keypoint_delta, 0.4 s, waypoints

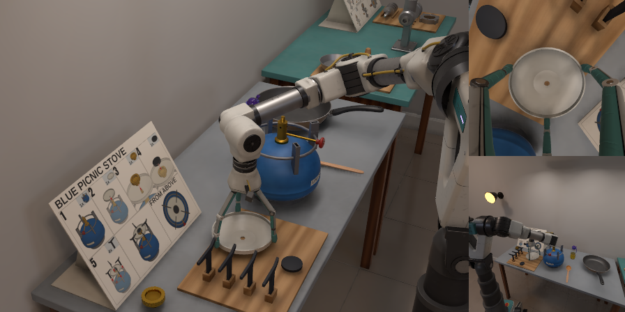R 34 1050 1292, 0 100 0, -93 0 37, 161, tips 0 -86 200, 75 44 200, -75 44 200. Base. Camera 1089, 1 53 85, 100 -1 0

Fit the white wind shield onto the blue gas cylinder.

R500487500485500506516500494t500528504i463479505m537478505 B500500500
